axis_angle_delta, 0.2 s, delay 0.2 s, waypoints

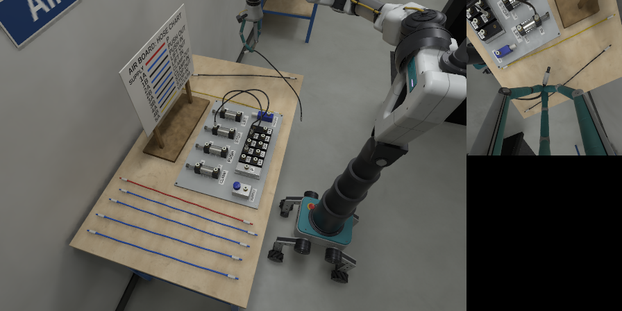R 582 -386 1110, -1 0 -100, 55 -84 -1, 0, tips 0 -9 200, 4 3 200, -2 3 200. Base. Camera 327 669 1841, 18 -53 -83, -95 -30 -1

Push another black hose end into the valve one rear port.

position: 5.1 0.6 -7.0; rotation: -0.03 -0.06 -1.00 3.1; gripper: 4.9; thumb: 0.0 3.0 -1.3; index: -3.6 -2.1 -2.1; middle: 3.4 -2.1 -2.2
base: 0.1 0.0 0.0
